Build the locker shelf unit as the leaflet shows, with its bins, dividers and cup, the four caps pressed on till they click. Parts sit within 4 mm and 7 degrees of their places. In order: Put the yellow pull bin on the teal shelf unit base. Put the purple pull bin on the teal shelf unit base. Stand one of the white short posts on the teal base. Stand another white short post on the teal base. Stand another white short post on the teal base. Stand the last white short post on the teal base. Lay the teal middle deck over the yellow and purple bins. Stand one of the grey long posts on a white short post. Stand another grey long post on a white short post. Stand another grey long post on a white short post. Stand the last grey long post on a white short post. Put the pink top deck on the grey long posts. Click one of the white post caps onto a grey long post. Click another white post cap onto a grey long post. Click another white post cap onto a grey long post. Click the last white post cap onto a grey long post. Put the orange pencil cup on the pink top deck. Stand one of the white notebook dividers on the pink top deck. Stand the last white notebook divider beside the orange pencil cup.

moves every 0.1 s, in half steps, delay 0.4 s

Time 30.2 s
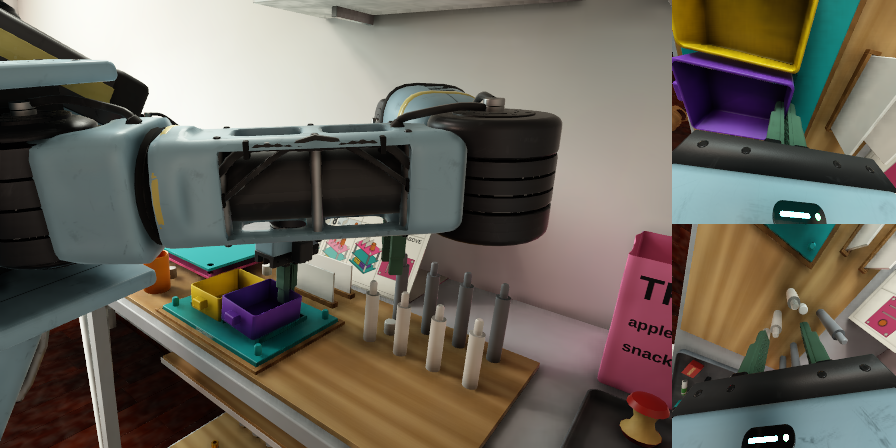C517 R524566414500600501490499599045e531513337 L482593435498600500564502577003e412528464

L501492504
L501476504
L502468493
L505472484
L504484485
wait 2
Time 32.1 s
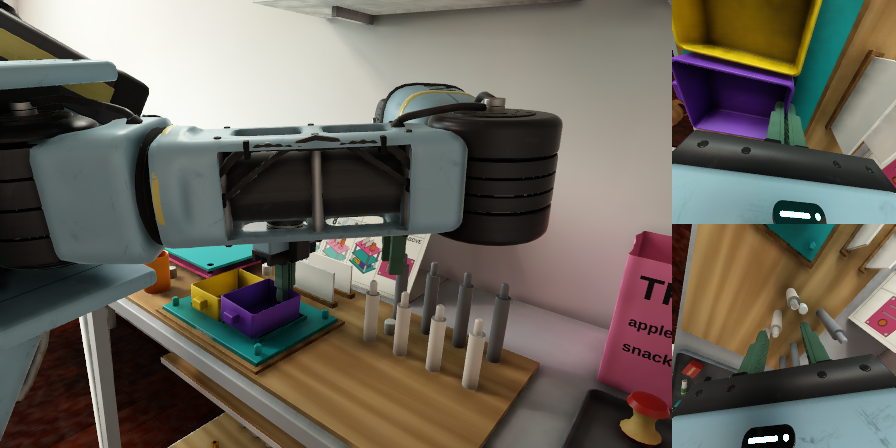C517 R524566414500600501490499599045e531513337 L481592434501600497564502577003e410529466

L500504500498500497500
L498498497495502496500
L496500495492502493500
L496502495491500492500
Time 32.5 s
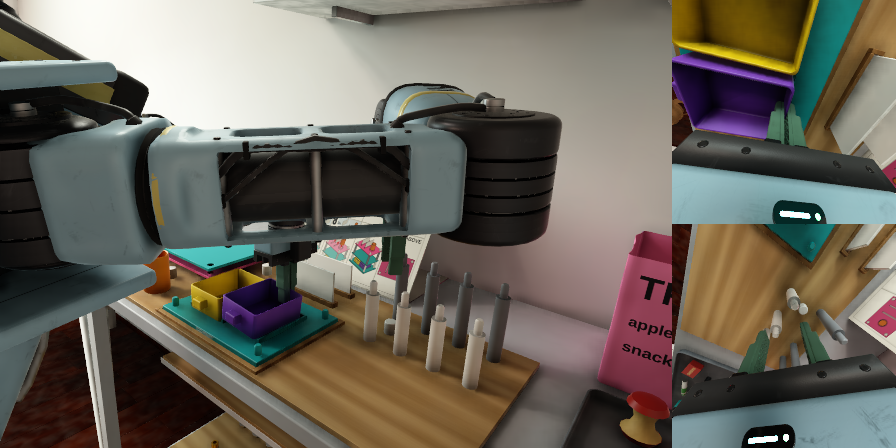C517 R524566414500600501490499599045e531513337 L482593435502600496564502577002e410528466

L498508497492498493500
L499512498494500495500
L501514502
L501514504
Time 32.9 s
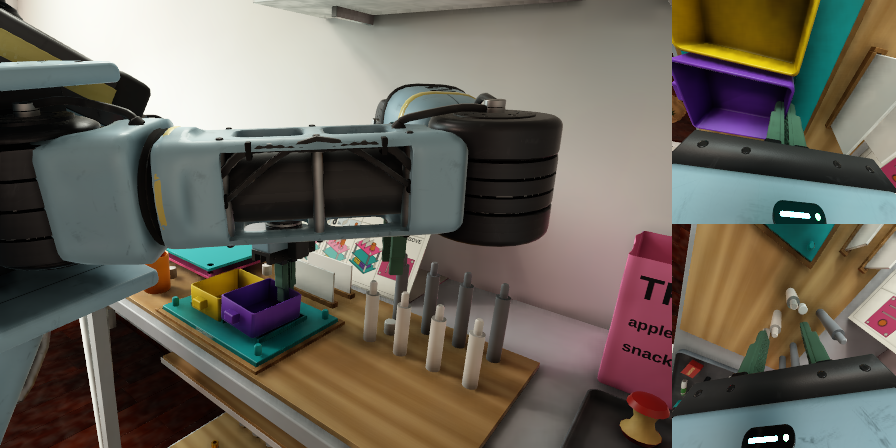C517 R524566414500600501490499599045e531513337 L482592434505600493565502576002e409529468

L502512506
hold
hold
L498510504499500498500
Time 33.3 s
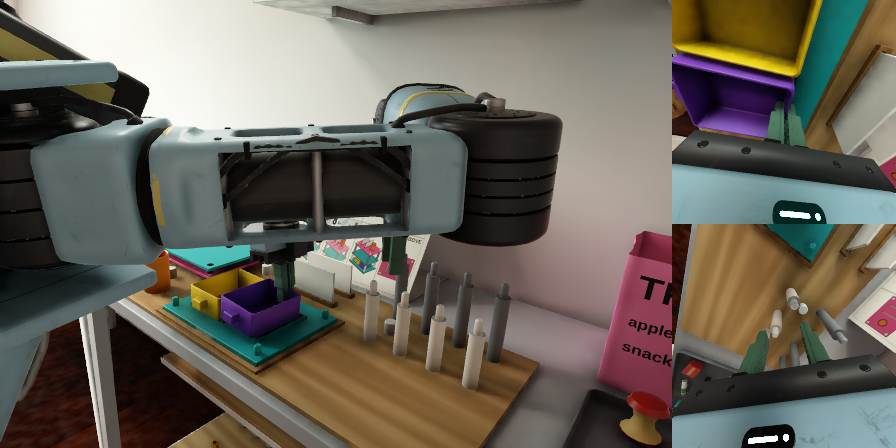C517 R524566414500600501490499599045e531513337 L482592434508599490565502576003e407530469

hold
hold
L498498501499500498500
L497488500499498496500
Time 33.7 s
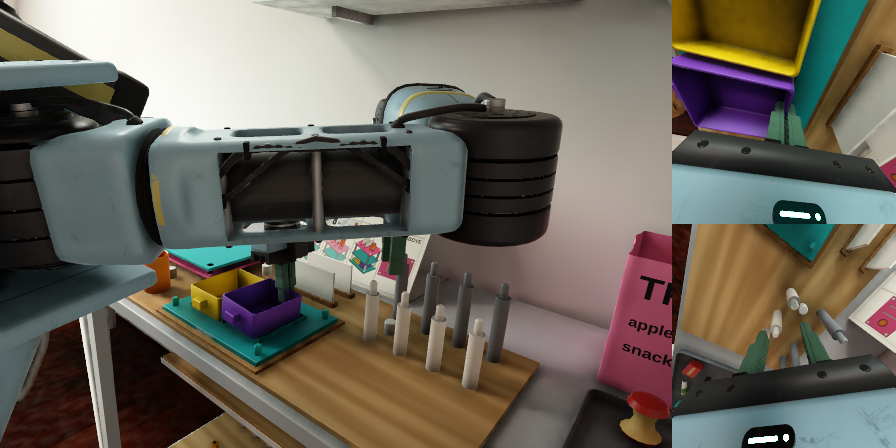C517 R524566414500600501490499599045e531513337 L482593434508599490564503576002e407530469

L499484498494498489500
L502486496490500487500
L502494499491500492500
hold
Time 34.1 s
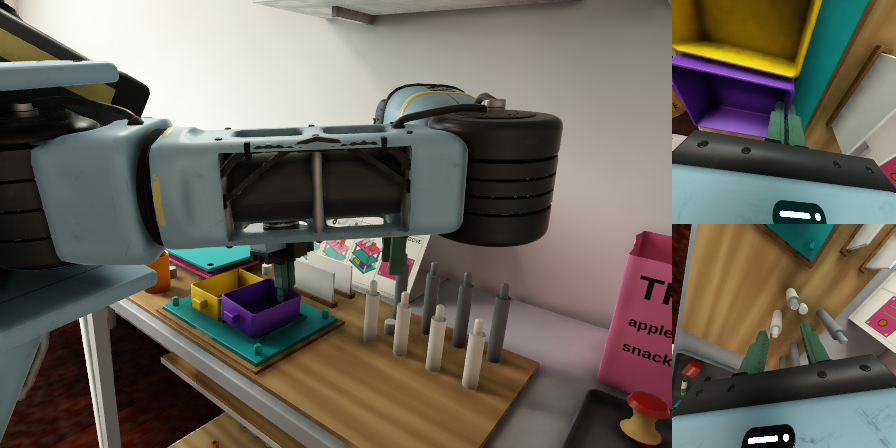C517 R524566414500600501490499599045e531513337 L482592434509599490564502577002e406530470

hold
hold
L502502496
L504506495
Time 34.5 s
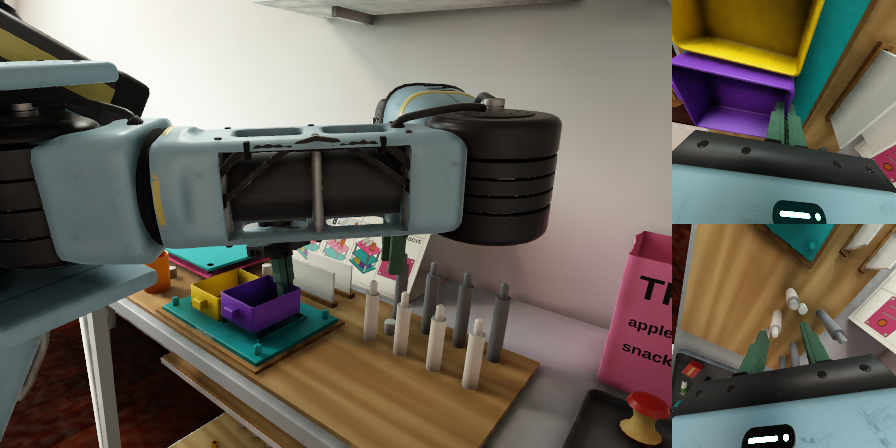C517 R524566414500600501490499599045e531513337 L482590434516598485564501577002e403531473

L502510496
L500512497
L500514500
L501516502
L502512503
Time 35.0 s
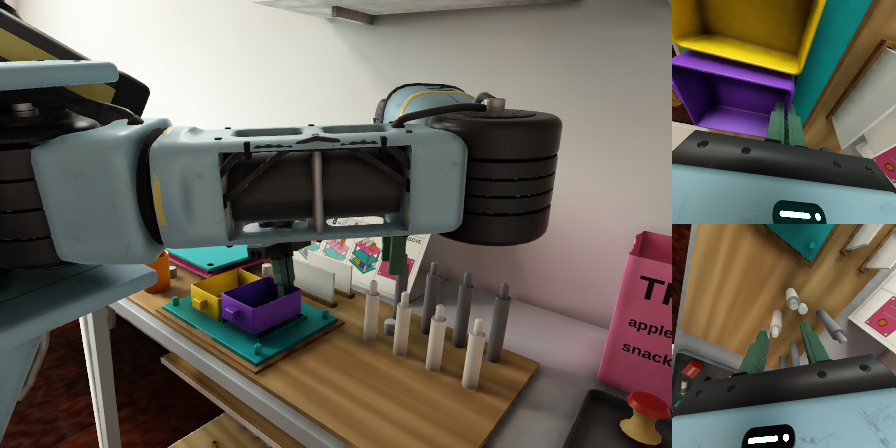C517 R524566414500600501490499599045e531513337 L482591433516597485564502577002e403532472

L504504505
hold
hold
hold
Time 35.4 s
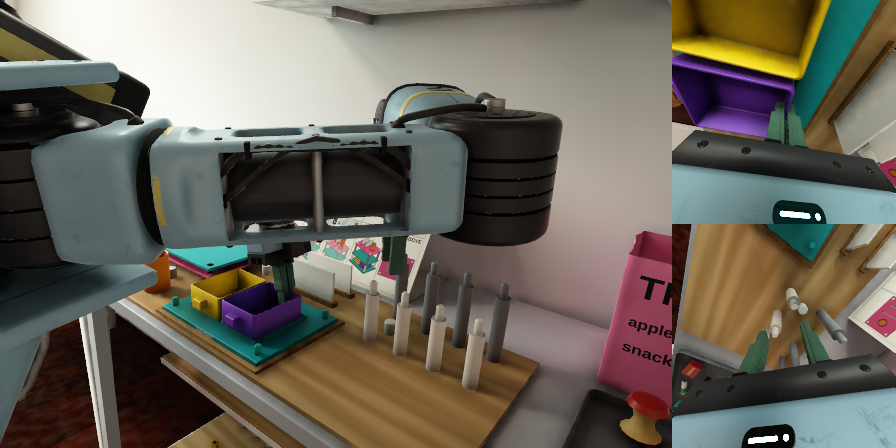C517 R524566414500600501490499599045e531513337 L482594433516598485564502577002e403533472

L501506502500500500518
hold
hold
hold
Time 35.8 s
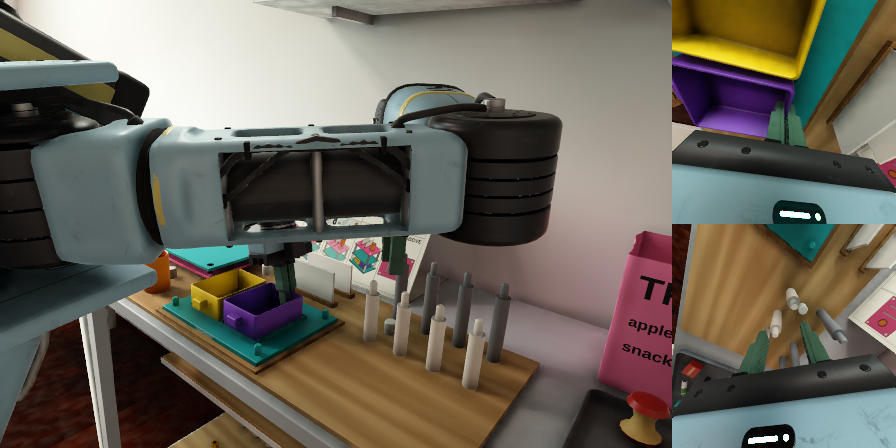C517 R524566414500600501490499599045e531513337 L483594434516598485564502577002e403533472

R494506505 L499484498e500484503
R481516514 L499456498
R474522522 L497438502500496500500
R474524522 L493440508500488503500
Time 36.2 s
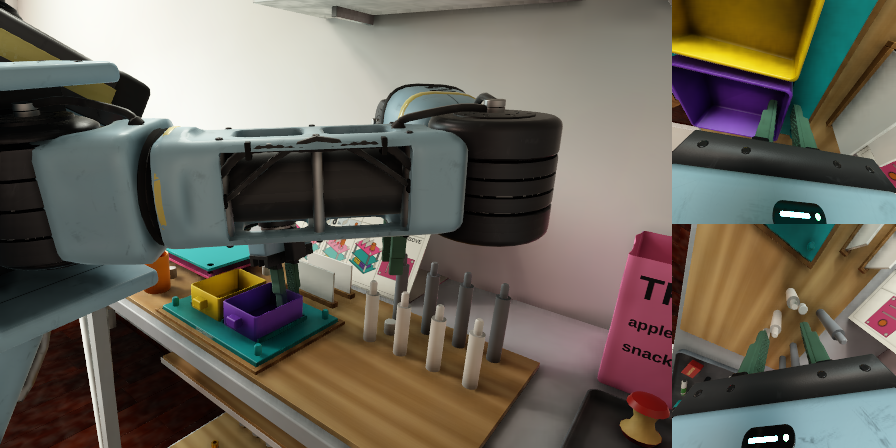C517 R524566414500600501490500599045e531513337 L483594434516598485564502577020e404534472

R482518516 L478452527499480506500
R490508507 L453470553496472508500
L433482581496466508540e425486554
L419492596496464508540e412488556
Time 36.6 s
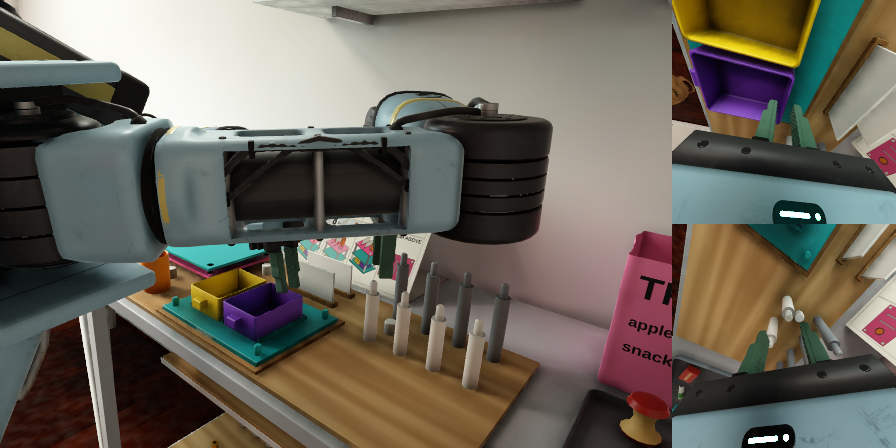C517 R520569417500600500490500599045e530514340 L483585434516598485562502579020e403529473

L415498599494462509540e406494551
L413500598493456510530e402500543
L413500598490450510500e402500536
L415500599487446510500e402500529
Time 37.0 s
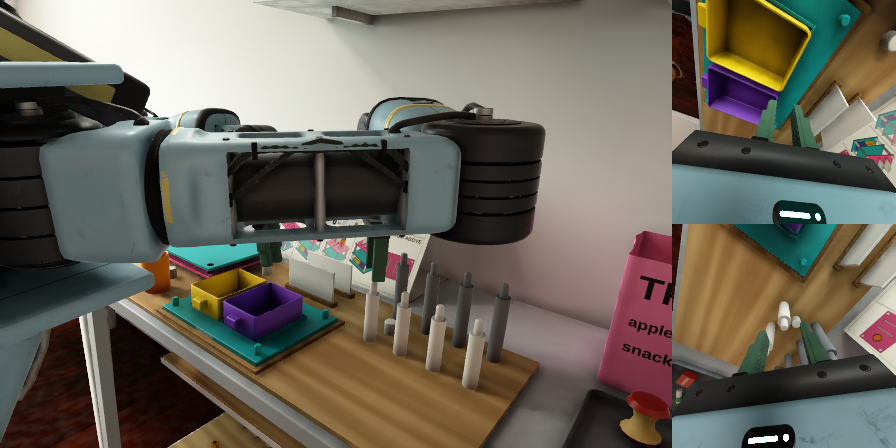C517 R518571419500600501490499599045e530515343 L472579447514598486543506590029e394525480

L416498598487446510500e403500521
L416498598488446507500e405500514
L416500598486446505500e406498508
L416502598486446505500
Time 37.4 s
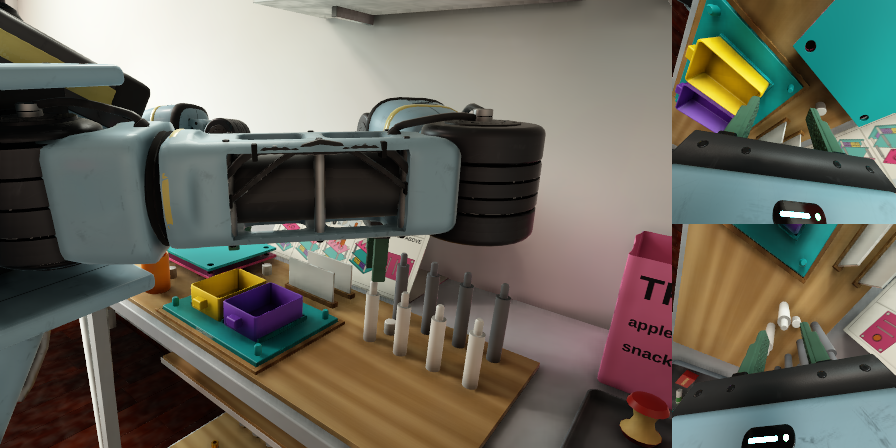C517 R518571419500600501490499599045e530515342 L453579469513598485509514599066e373524490

L416500598488450504500
L417500600488454501500
L419502599489460498500
L419512596490462500500e446500491
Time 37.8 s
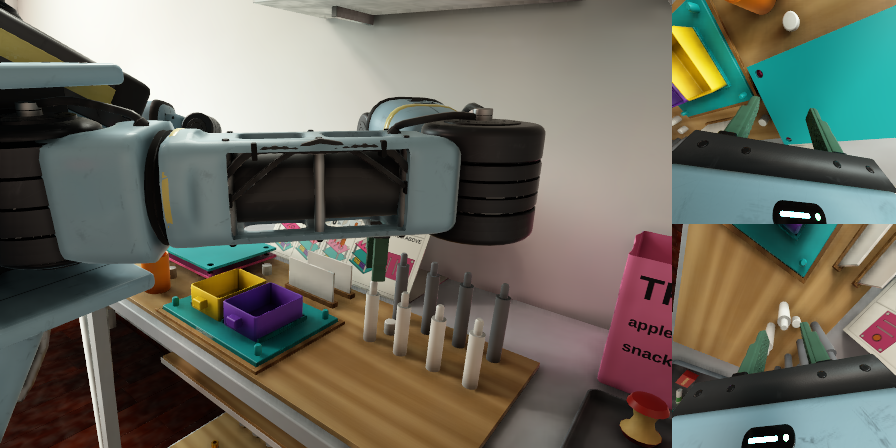C517 R518571419500600501490499599045e530515342 L435578490515597481469523592066e352524494

L433522578492466499500
L458532551493472498500
L480530527496480498500
L494516509
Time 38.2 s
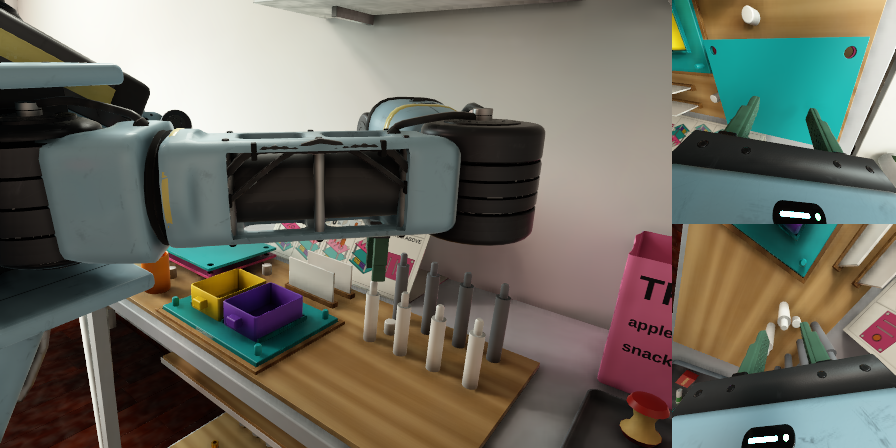C517 R518571419500600501490499599045e530515342 L417579511522595478440531574066e336525493

hold
hold
hold
R500528500
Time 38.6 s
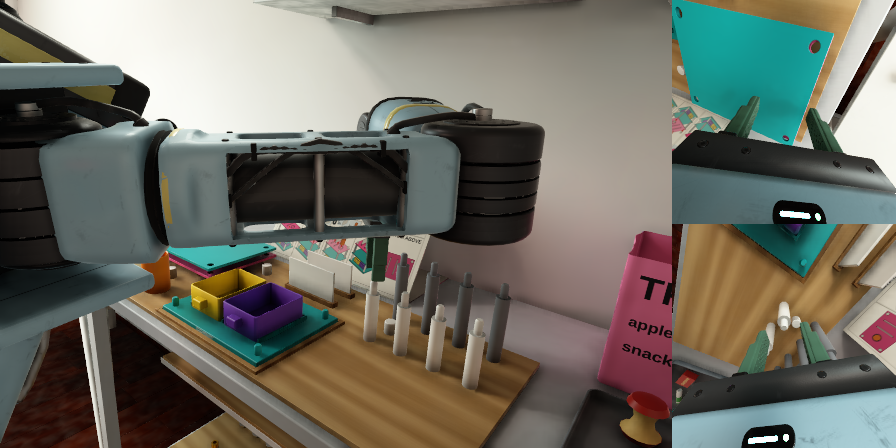C517 R518571419500600501490499599045e530515342 L409585521527594478428534560066e330527491

R500556500e500516503
R500570500
R501566502
R500552500
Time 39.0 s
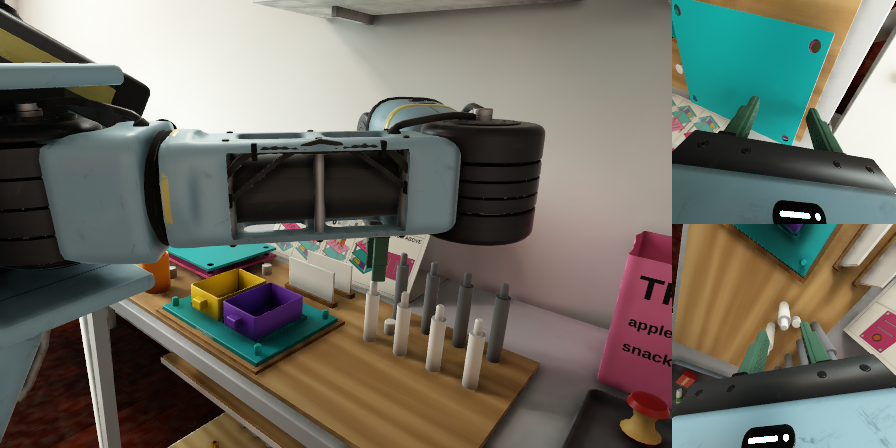C517 R518571419500600501490499599045e530515342 L409585521527594479428534560066e330527491

R500530500500500500468
R500514500
hold
hold
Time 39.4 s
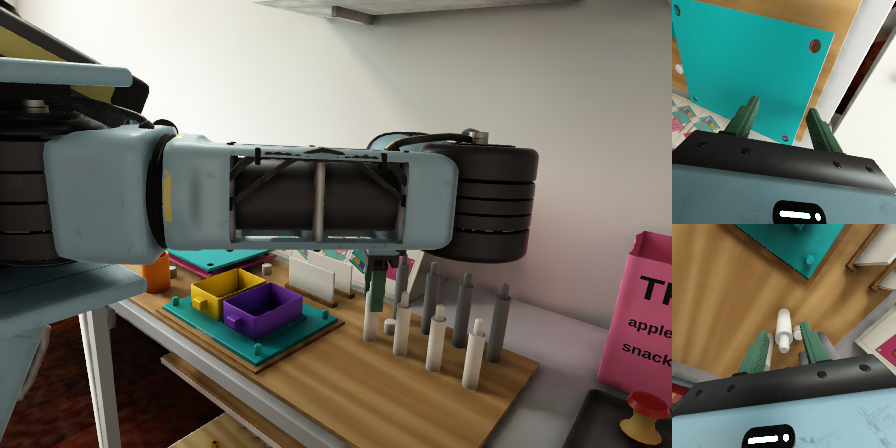C517 R518586419500600500490500599045e530520343 L409585521527594479428534561066e330527491

hold
hold
R500494500
R500474500
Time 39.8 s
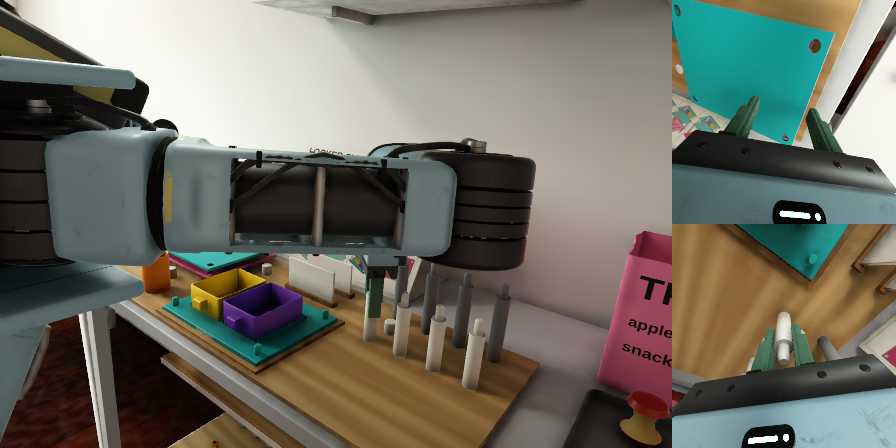C517 R518588419500600500490500599021e530521343 L409585521527594479428534561066e330527491

R500456500500502500500
R496456501500506500500
R488468504500516500500
R474478515500540500500
R458488521500562500500e496490528
R443494528500572500500e493490540
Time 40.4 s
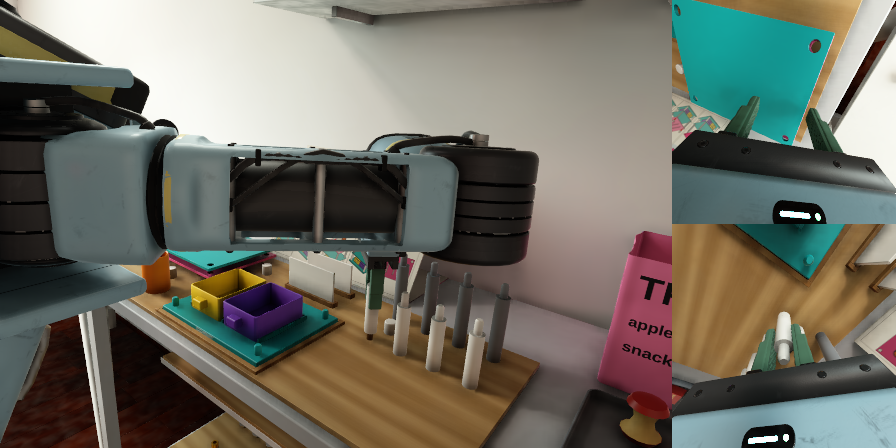C517 R518583419500600501491499600021e530520343 L409585521527594479428534561066e330527491

R437496533500574500500
R444496529502562499500
R457500522503546500500
R476500511501526502500 L500500500
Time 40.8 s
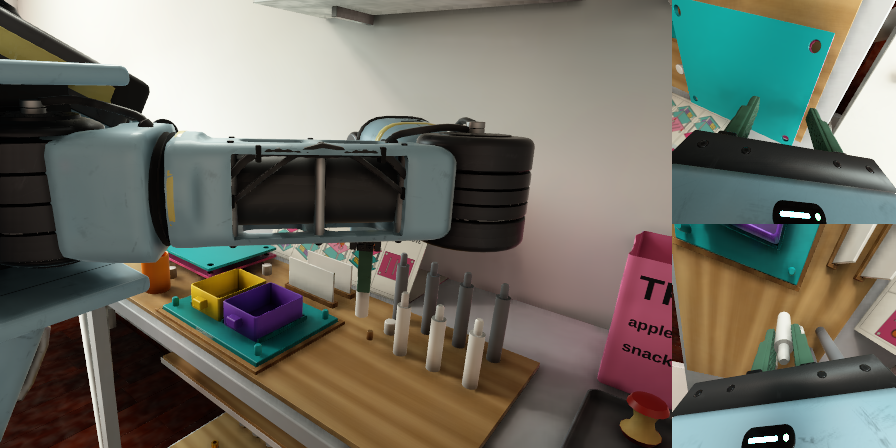C517 R514578421500600501512499599021e530517346 L409585521527594479428534561066e330527491

hold
R500500500500502500500
hold
hold
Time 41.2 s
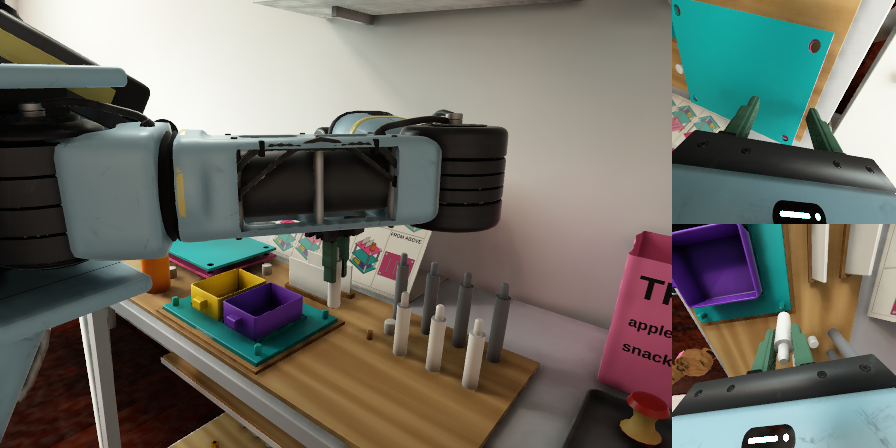C517 R501577427500600501560499580021e528517355 L409585521527594479428534561066e330527491

R495508506497500500500
R490518513
R493522510
R498524504
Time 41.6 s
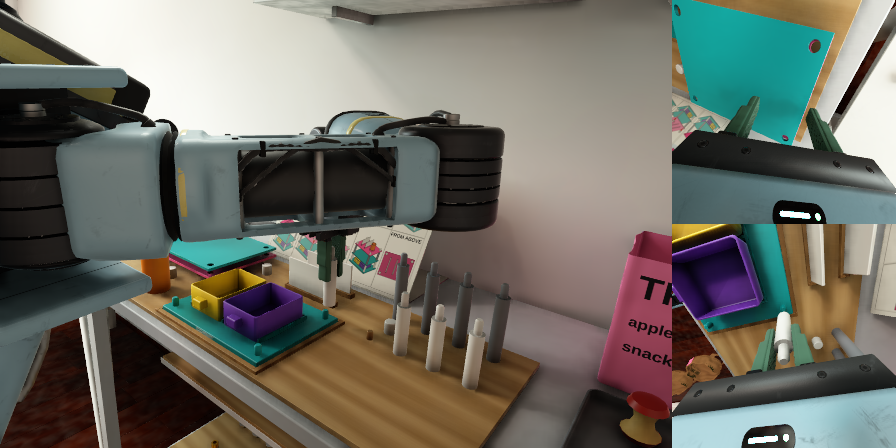C517 R500577428500600501563499578021e528517356 L409585521527594479428534561066e330527491

R500528500500500500500
R500532500
R500522500
hold
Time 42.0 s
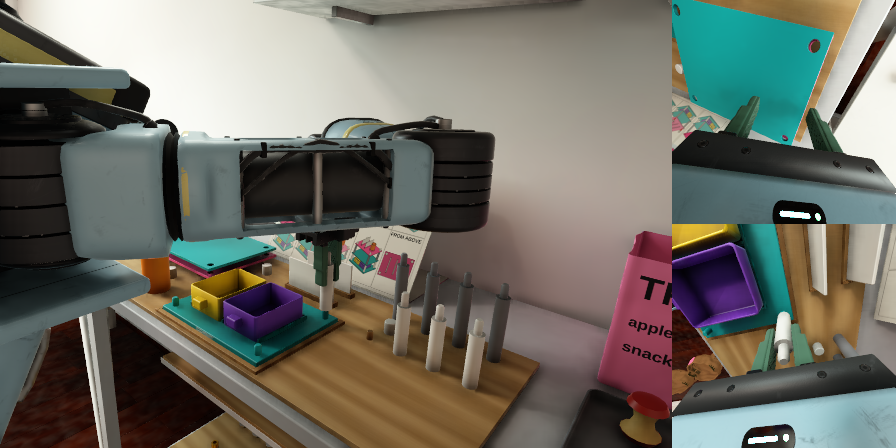C517 R499581430500600499563500577021e527518358 L409585521527594479428534561066e330527491

hold
R500506500500500500525
hold
hold
hold
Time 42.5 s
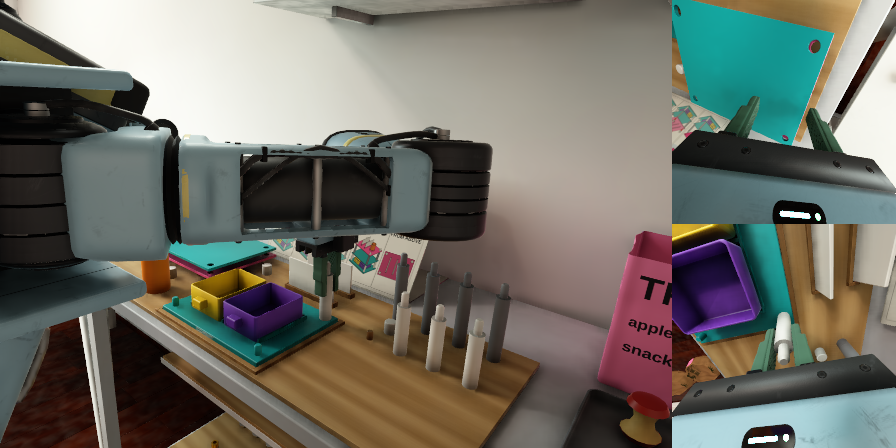C517 R499585430500600499563501578021e527521359 L409585521527594479428534561066e330527491

hold
hold
R500484500
R500458500
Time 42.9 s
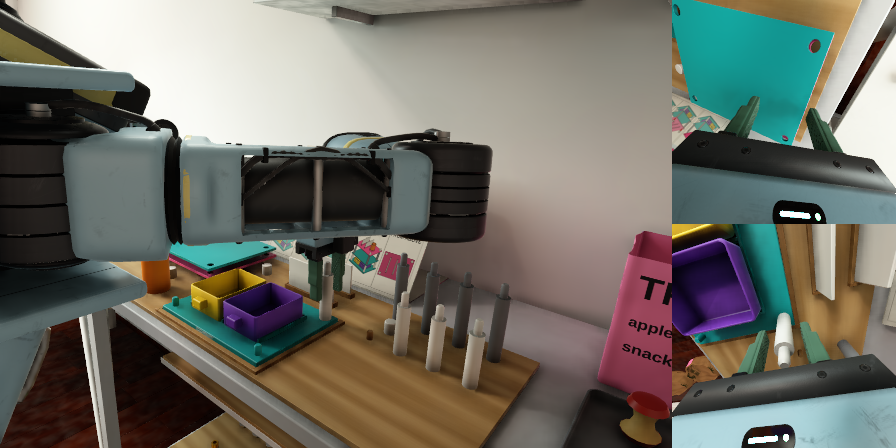C517 R499586430500600499563501578046e527521359 L409585521527594479428534561066e330527491

R505444496
R514452489
R539466476e511478462
R572478453
